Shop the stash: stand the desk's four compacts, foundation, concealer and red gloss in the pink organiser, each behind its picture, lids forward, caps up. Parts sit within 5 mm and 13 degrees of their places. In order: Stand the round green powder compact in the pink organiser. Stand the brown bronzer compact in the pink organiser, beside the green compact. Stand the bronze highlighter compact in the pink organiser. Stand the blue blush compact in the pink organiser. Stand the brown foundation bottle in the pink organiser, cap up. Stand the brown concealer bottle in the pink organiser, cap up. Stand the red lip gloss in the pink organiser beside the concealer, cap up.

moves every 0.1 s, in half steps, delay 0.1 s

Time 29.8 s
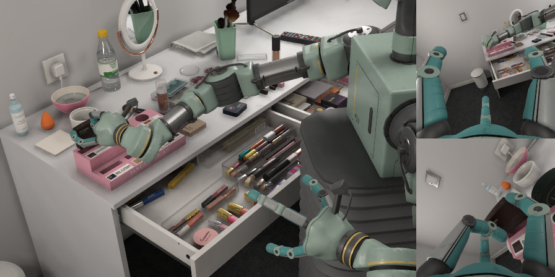C534 R405702582427507568506600497070t500528602i545523647m455523647e501685588 L520677451434507575572478566142t500582647i571459647m429459647e593735414

R506512499
R506512499498500498500
R506512499498500498500
R506512499
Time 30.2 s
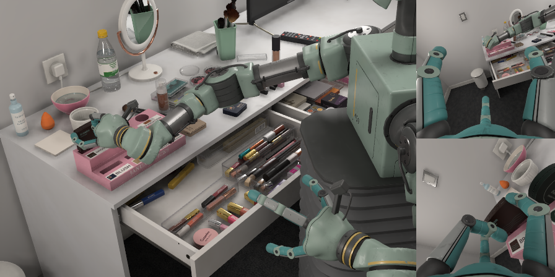C534 R405704582427508568507600495070t500528602i545523647m455523647e501686588 L520677451434507575572478566142t500582647i571459647m429459647e593735414

R506512499
R506514499
R506512499
R506512499
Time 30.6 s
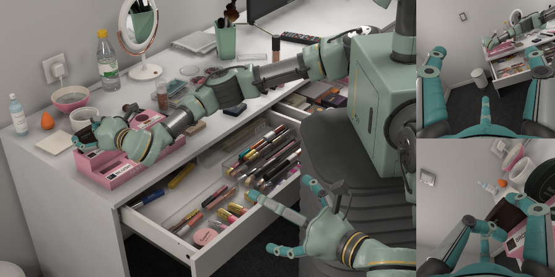C534 R405706582427509568508600495070t500528602i545523647m455523647e502687588 L520677451434507575572478566142t500582647i571459647m429459647e593735414

R506512499
R506514497
R506514497
R506514497
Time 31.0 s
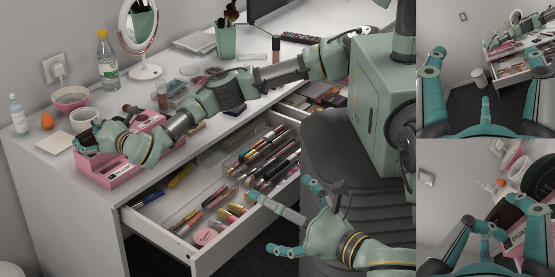C534 R405709582427509568508600495070t500528602i545523647m455523647e502688587 L520677451434507575572478566142t500582647i571459647m429459647e593735414

R506512499
R506512499
R506510499
R506508499
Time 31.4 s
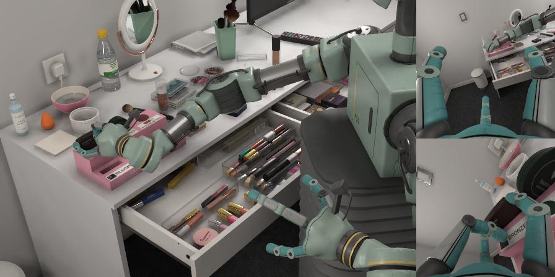C534 R405711582427509568507600495070t500528602i545522647m455522647e502689586 L520677451434507575572478566142t500582647i571459647m429459647e593735414

hold
hold
R506498499500500500500
hold
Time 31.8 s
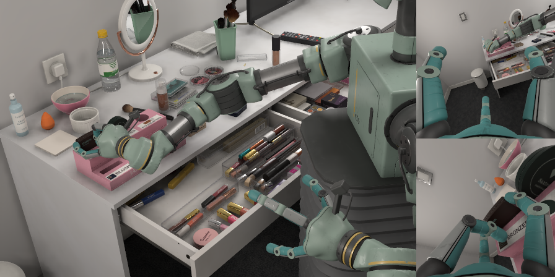C534 R405711582427509568507600495069t500528602i545520647m455521647e502690586 L520677451434507575572478566142t500582647i571459647m429459647e593735414

hold
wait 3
R506498499500500498500i504502500m495503500
Ri507504500m490506500
Ri509505500m488507499
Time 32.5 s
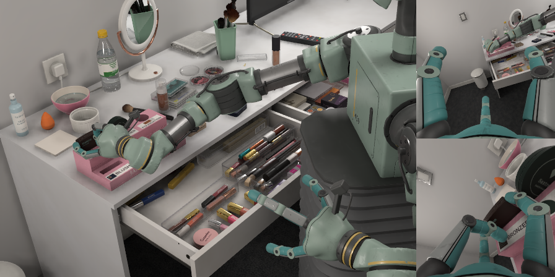C534 R405711582427509568508600495071t500528602i546521647m453522647e502690586 L520677451434507575572478566142t500582647i571459647m429459647e593735414

Ri505504499m493505499
Ri499503499m502501500
Ri496502499m505499500
Ri494502499m505498500
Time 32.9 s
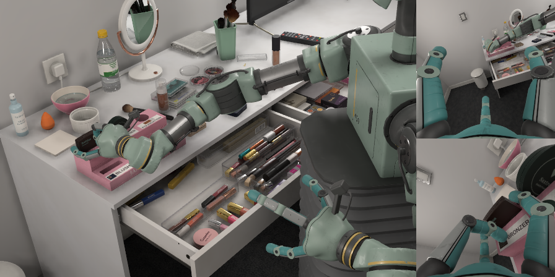C534 R405711582427510568508600495080t500528602i550526647m446527647e502690586 L520677451434507575572478566142t500582647i571459647m429459647e593735414

Rt500500497i497499500m503499500
Rt500499497i500499500
hold
Rt500499498m501501500
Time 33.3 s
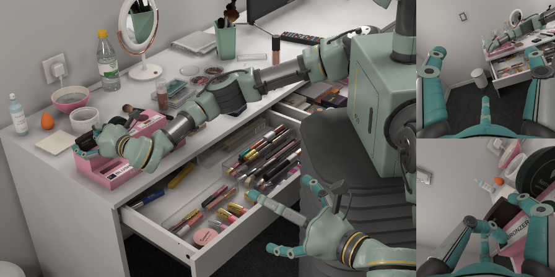C534 R405711582427510568508600495075t500527600i547525646m450526647e502690586 L520677451434507575572478566142t500582647i571459647m429459647e593735414

Rt500500499i501501500
Rm501502500
Rt500501501
Ri500501500
Rt500501502
R506500499t500500502
Rt500500503
Rt500500502
hold
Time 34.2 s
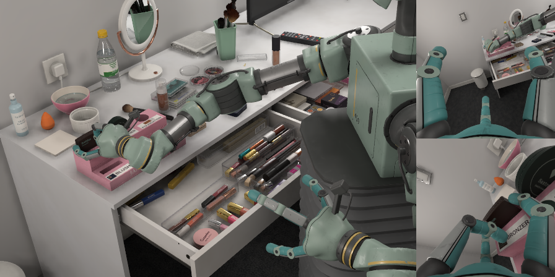C534 R405712582427510568508600495076t500528602i547527646m451528647e502690586 L520677451434507575572478566142t500582647i571459647m429459647e593735414

hold
hold
R518494488
R532490477500500498500
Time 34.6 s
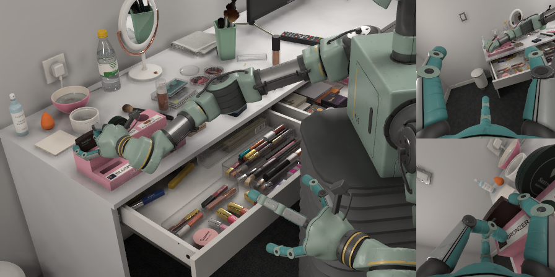C534 R405712582427510568508600495076t500528603i547527646m451528647e502690586 L520677451434507575572478566142t500582647i571459647m429459647e593735414

R553482467501500485500
R571476468504500469500
R589470485506496438500
R599468507506490413500
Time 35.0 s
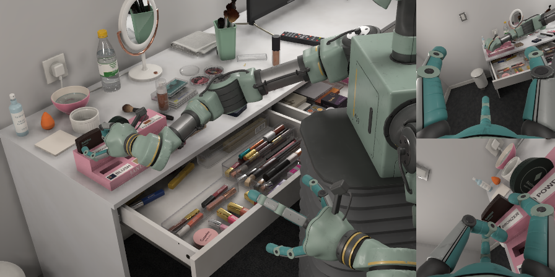C534 R414709577428516568518598496076t500528603i547527646m451528647e503691589 L520677451434507575572478566142t500582647i571459647m429459647e593735414

R602474533505482397500e512488571
R604484551504474391500e514486573
R601496568501464390500e517472586
R594506578496458393500e520448602
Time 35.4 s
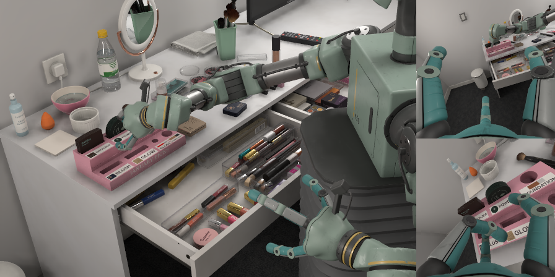C534 R430707583441552562568573503076t500528603i547527646m451528647e505691600 L520677451434507575572478566142t500582647i571459647m429459647e593735414

R589518591490450396500e525424617
R586526599485446399500e536418621
R586534606478440405500e551440616
R585542604470436410500
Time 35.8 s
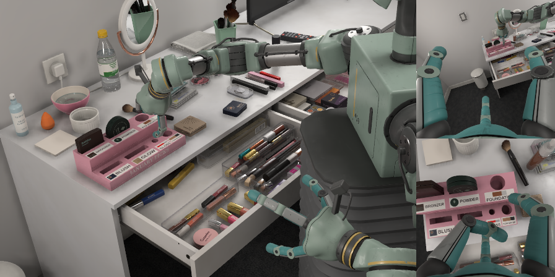C534 R445712598467583545594523526076t500528603i547527646m451528647e510680619 L520677451434507575572478566142t500582647i571459647m429459647e593735414

R584548600464432417500
R583554592459432424500
R567562573462444442500
R550568549472460461500
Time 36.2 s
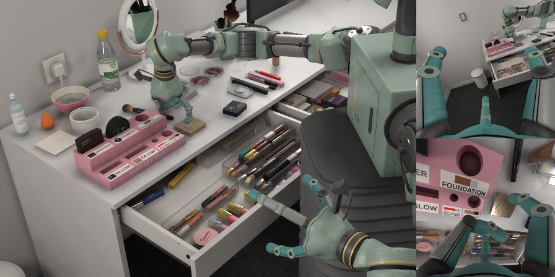C534 R459721614499598519580489559076t500528603i547527646m451528647e520677635 L520677451434507575572478566142t500582647i571459647m429459647e593735414

R529564525484478481500
R516550509494490491500
R507528503
R504512499
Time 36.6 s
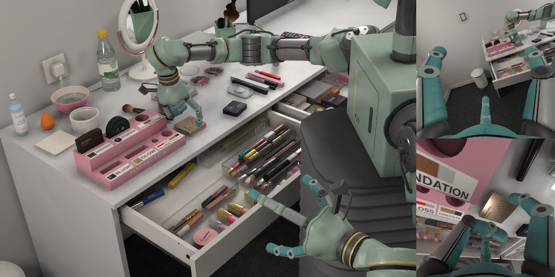C534 R464731619511599510570486570076t500528603i547527646m451528647e524683638 L520677451434507575572478566142t500582647i571459647m429459647e593735414

hold
hold
hold
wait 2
R501496496
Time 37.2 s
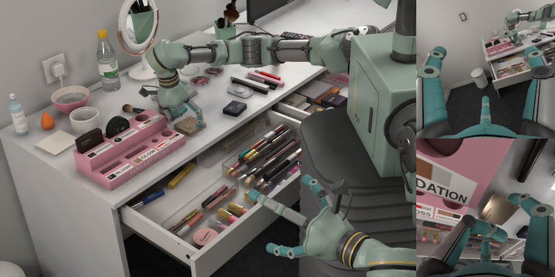C534 R464733619511599510570485570076t500528603i547527646m451528647e524685638 L520677451434507575572478566142t500582647i571459647m429459647e593735414

hold
hold
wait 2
R504500497500498500500
R502506498500496500500
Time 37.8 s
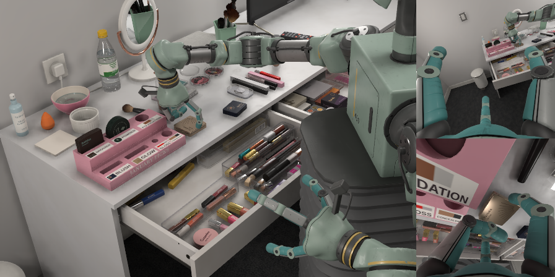C534 R464733619511599510570485570076t500528603i547527646m451528647e524685637 L520677451434507575572478566142t500582647i571459647m429459647e593735414

R502510498500494500500
R502512498500494502500
R502510498500494502500
R502510498
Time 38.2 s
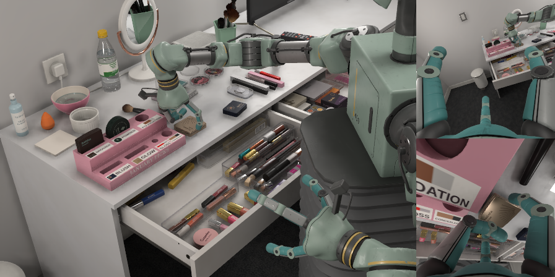C534 R464734619511599510568485572076t500528603i547527646m451528647e524686637 L520677451434507575572478566142t500582647i571459647m429459647e593735414

R504510497
R504512497
R504512497
R502510498
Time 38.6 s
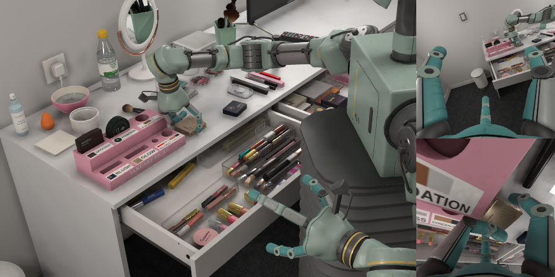C534 R463737619510599511566485573076t500528603i547527646m451528647e525688636 L520677451434507575572478566142t500582647i571459647m429459647e593735414

hold
R504500497
hold
hold
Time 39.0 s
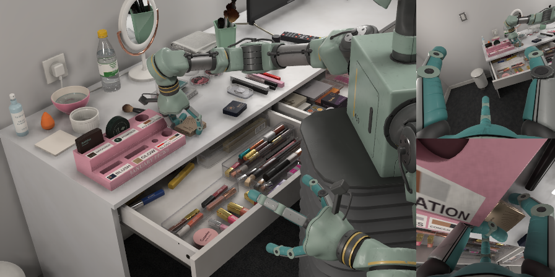C534 R463739619510599511566486573076t500528603i547527646m451528647e525689636 L520677451434507575572478566142t500582647i571459647m429459647e593735414

Ri497499500m503498500
Ri490495501m512493500
hold
Ri490494500m511494500
Ri489494499m512494499
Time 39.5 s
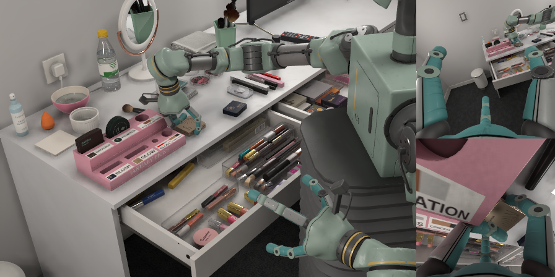C534 R463738619510599511567485573068t500528603i542524647m457524647e525689636 L520677451434507575572478566142t500582647i571459647m429459647e593735414

Ri488494499m513495499
Ri488496499
Ri488498499m512497499
hold
hold
